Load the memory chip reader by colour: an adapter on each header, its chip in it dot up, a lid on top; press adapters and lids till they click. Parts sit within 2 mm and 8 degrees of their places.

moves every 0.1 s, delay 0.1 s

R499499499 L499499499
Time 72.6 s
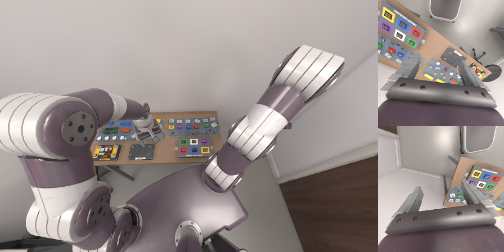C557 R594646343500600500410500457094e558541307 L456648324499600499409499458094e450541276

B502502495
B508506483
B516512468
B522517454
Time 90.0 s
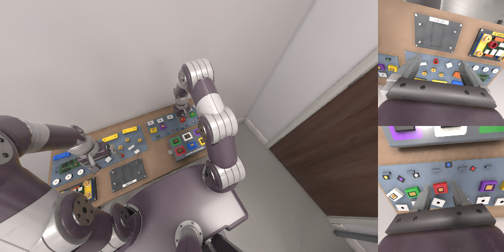C557 R490675379500600499416500446050e507565338 L410647296500600499409499458094e433536260

R498504505
R500501501
R501500499501500500500
hold
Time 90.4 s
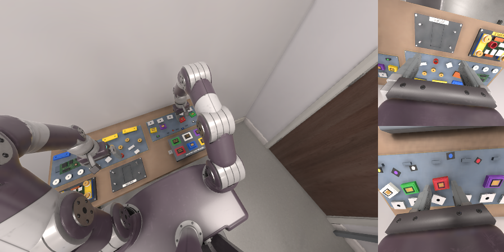C557 R489678383500600500416500445050e507568340 L410647296500600499409499458094e433536260

R500499499
hold
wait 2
R500503499
R500508499
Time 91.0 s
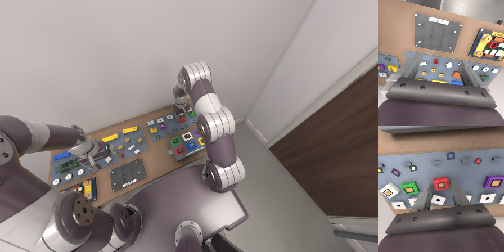C557 R489678383500600501416500445050e506568340 L410647296500600499409499458094e433536260

R500510499
R500509499
R500507499
R500504499
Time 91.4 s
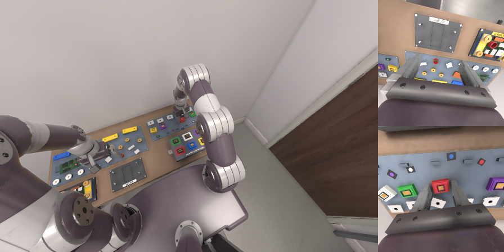C557 R489682383500600500416500445050e506571341 L410647296500600499409499458094e433536260

hold
R501500499
R501499499500500500478
hold
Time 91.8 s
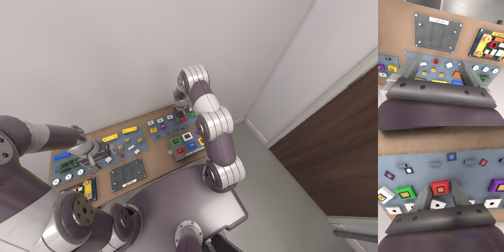C557 R489683382500600500416500445050e506572342 L410647296500600499409499458094e433536260

R500499500
hold
hold
hold
R500495495
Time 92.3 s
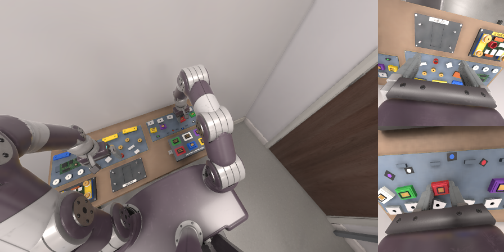C557 R489683383500600500416500445039e506572342 L410647296500600499409499458094e433536260

R500490490
R500488480500501500500
R500488471500502500500
R500488462500502500500
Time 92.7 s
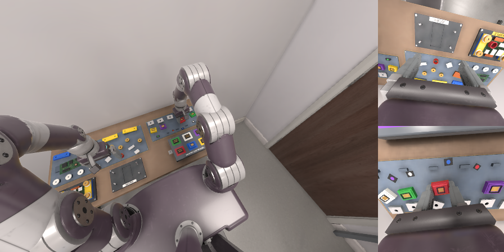C557 R488680378500600501416500446039e506567338 L410647296500600499409499458094e433536260

R500489456500503500500
R500490454499503500500
R500491453499503500500
R499492453499503500500
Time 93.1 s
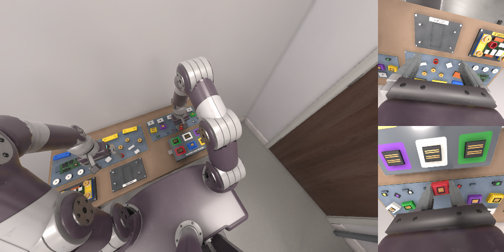C557 R488676360500600502414501449039e505558329 L410647296500600499409499458094e433536260

R499494452499503500500
R500495452499504500500
R500496454499504500500
R500498460
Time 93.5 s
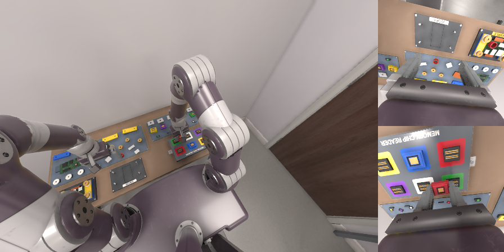C557 R488673340500600502411501454039e504551317 L410647296500600499409499458094e433536260

R500500468499501500500
R500502478
R500503486499501500500
R501502493
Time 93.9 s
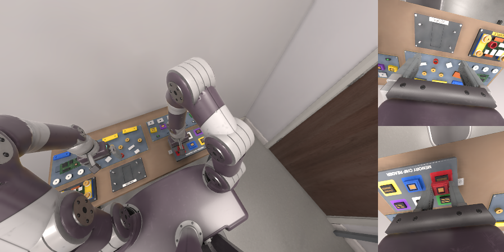C557 R488673326500600501410501456039e502549310 L410647297500600499409499458094e433536261

hold
hold
hold
hold
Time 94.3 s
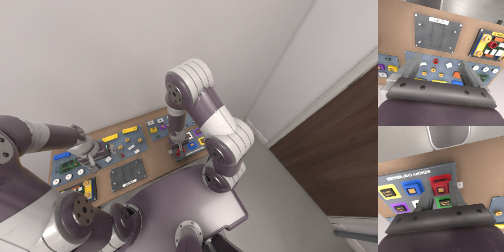C557 R488674324500600500410500457039e501549310 L410647297500600499409499458094e433536260

hold
R500503499
R500507499500500501500
R500508500
R501508500
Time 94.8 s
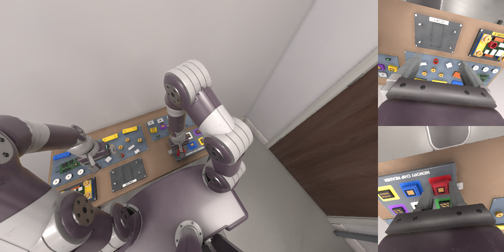C557 R488676324500600500410500457039e500551311 L410647297500600499409499458094e433536260

R501508499
R501511499
R501512500
R500511500
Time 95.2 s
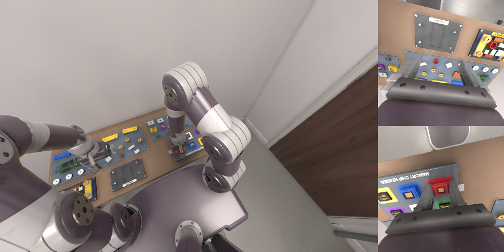C557 R488678324500600500410500457039e499553313 L410647297500600499409499458094e432536261

hold
hold
R501505500
R501499500
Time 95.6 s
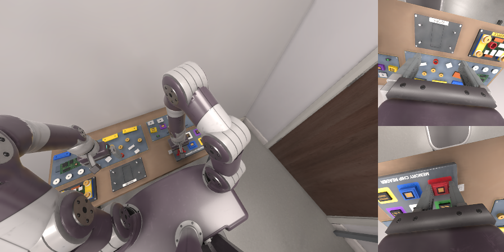C557 R487678325500600500410500457039e499553314 L410648297500600499409499458094e432536261

R501498499
hold
hold
hold
R500498500501500500511
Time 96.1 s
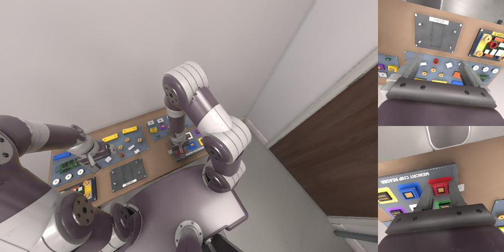C557 R488678324500600500410500457039e499552313 L410647297500600499409499458094e433536260

hold
R501498499500500500500
hold
hold
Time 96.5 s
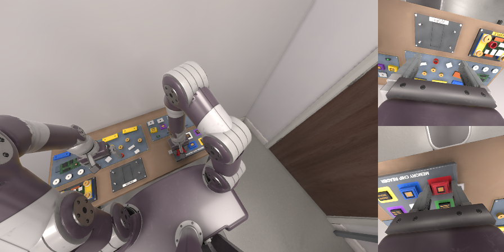C557 R488678324500600501410500457050e499552312 L410647297500600499409499458094e433536260

hold
R499493501
R496486505
R490484515
